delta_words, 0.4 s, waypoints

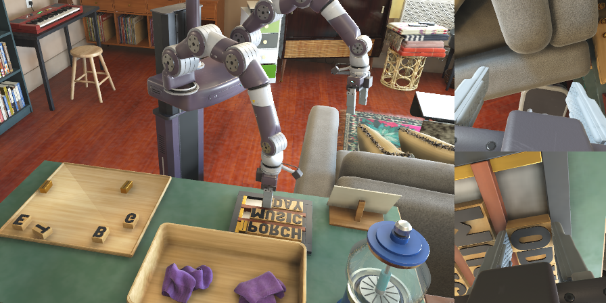R 164 851 1042, 1 100 3, 19 -3 98, 49. L 509 637 1342, 12 99 -10, -64 0 -77, 94. Base. Camera 895, 2 54 84, 100 -3 0

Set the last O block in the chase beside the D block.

R right 3 down 7 tipnear 1 close 9 L right 0 tipaway 0 B500500500
